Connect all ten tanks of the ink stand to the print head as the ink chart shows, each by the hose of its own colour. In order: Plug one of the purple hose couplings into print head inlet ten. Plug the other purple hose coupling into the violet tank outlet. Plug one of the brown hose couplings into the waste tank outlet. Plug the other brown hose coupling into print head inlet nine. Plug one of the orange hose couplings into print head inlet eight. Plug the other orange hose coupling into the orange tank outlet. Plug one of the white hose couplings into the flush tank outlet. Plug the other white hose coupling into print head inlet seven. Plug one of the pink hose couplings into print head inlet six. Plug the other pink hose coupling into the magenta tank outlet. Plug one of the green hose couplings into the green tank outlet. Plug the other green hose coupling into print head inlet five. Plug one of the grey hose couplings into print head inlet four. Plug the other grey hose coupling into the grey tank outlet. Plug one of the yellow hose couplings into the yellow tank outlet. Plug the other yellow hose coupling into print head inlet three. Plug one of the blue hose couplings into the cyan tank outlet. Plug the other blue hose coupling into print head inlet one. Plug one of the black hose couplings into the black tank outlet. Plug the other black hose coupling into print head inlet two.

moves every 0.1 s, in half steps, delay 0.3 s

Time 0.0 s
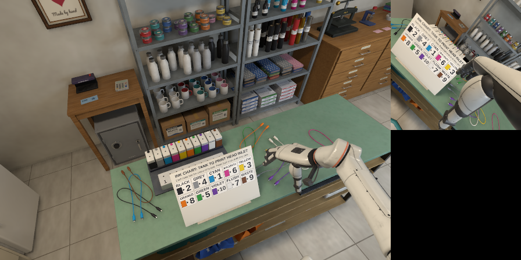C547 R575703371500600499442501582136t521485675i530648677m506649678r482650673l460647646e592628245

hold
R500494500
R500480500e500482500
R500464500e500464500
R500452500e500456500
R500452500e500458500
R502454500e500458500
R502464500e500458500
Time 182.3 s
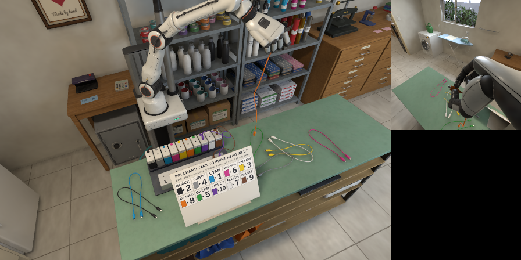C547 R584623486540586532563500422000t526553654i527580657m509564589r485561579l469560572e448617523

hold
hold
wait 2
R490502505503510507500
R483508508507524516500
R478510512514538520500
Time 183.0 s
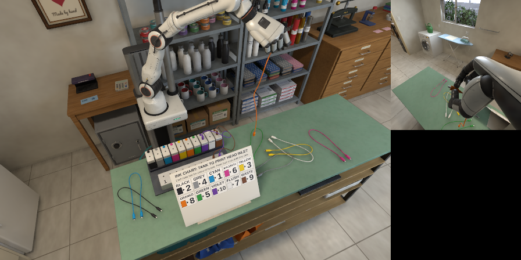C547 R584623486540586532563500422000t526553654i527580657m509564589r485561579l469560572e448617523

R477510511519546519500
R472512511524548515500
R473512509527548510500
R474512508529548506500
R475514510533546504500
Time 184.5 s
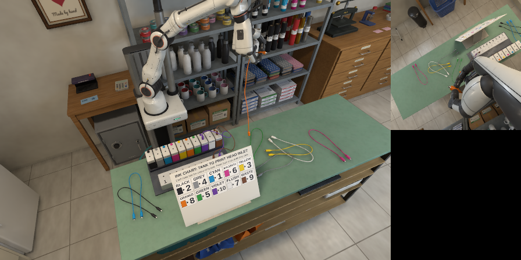C547 R570632492567564537463572442000t526553654i527580657m509564589r485561579l469560572e450618524

R488518509540540508500
R493518507541540509500
R500518504540538511500
R505516503541538509500
R512514500542536507500
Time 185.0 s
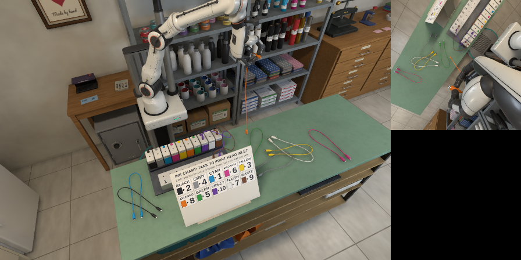C547 R567637494578555529445583490000t526553654i527580657m509564589r485561579l469560572e448617522

R514512499542536507500
R515508498545534507500
R517506496547530503500
R516506493549528500500
R515506495549528497500
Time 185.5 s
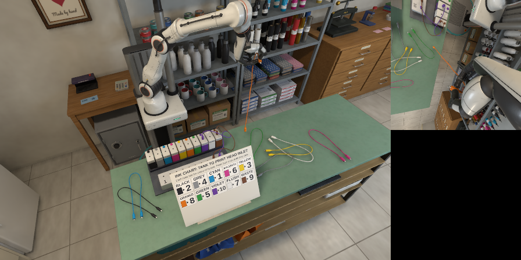C547 R571641494582553521444571542000t526553654i527580657m509564589r485561579l469560572e452620517

R513504494550526495500
R512504496551526494500
R512506496552526492500
R512504496550526491500
R512504496547526492500
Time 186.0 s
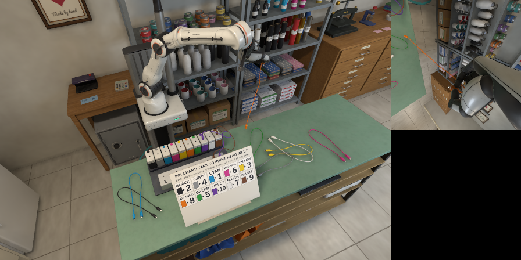C547 R576642493587545520460541582000t526553654i527580657m509564589r485561579l469560572e453622512

R511504497545524492500
R506500499528514493500
hold
hold
hold
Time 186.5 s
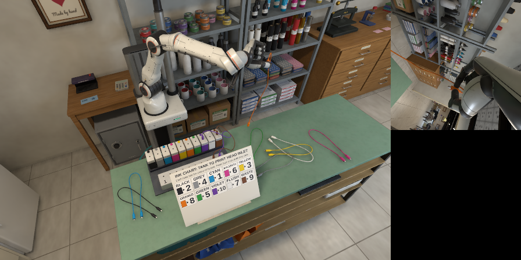C547 R581643491593533517482501598000t526553654i527580657m509564589r485561579l469560572e447619512

hold
hold
R496498502
hold
hold
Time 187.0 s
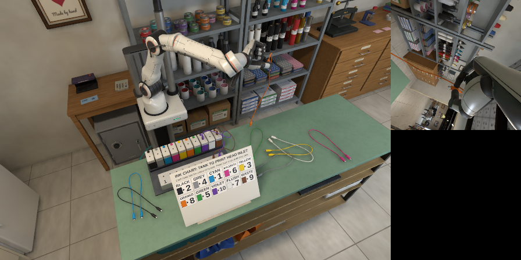C547 R581643491593532516483500599000t526553654i527580657m509564589r485561579l469560572e447619512

hold
hold
hold
hold
hold
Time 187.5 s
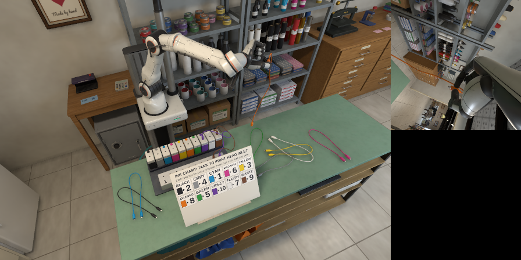C547 R581643491593532516483500599000t526553654i527580657m509564589r485561579l469560572e446619512

hold
hold
hold
hold
hold
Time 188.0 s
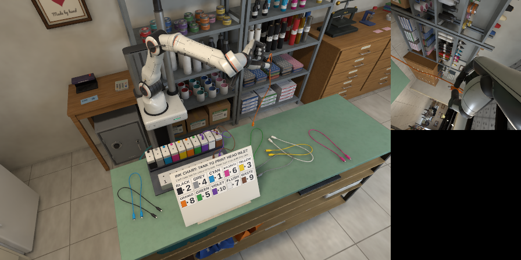C547 R581643491593532516483500599000t526553654i527580657m509564589r485561579l469560572e446619512

hold
hold
hold
hold
hold
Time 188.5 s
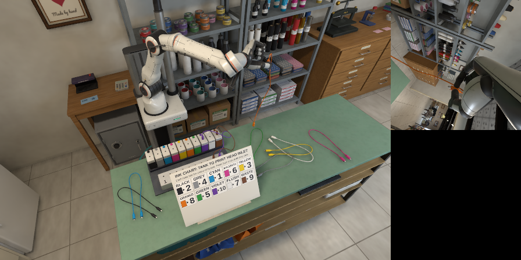C547 R581643491593532516483500599000t526553654i527580657m509564589r485561579l469560572e446619512

hold
hold
hold
hold
hold
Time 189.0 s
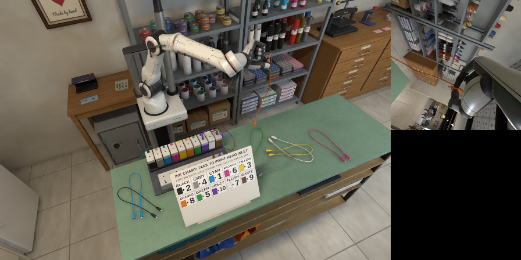C547 R581643491593532516483500599000t526553654i527580657m509564589r485561579l469560572e446619512

hold
hold
hold
hold
hold
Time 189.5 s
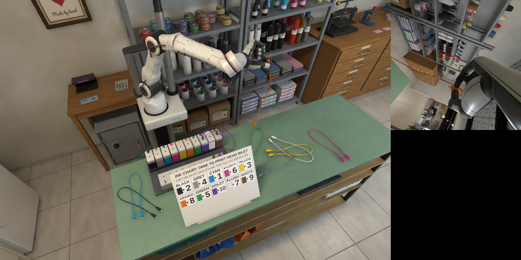C547 R581643491593532516483500599000t526553654i527580657m509564589r485561579l469560572e446619512

R500500496
R505502491
R507508488
R507512488
R506514490
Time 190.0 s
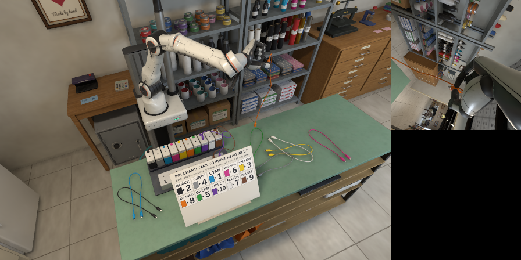C547 R581644491593532516483500599000t526553654i527580657m509564589r485561579l469560572e447619512

R506518490
R508524491
R508530491
R506534490
R501536487
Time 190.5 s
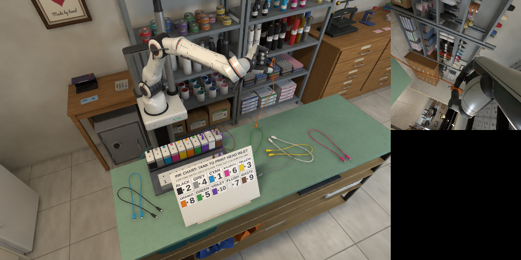C547 R584648487593532516483500598000t526553654i527580657m509564589r485561579l469560572e450622509

R481534481500502500500
R456530476499502502500
R434526466500502504500
R422528459499502506500
R416540453499504509500
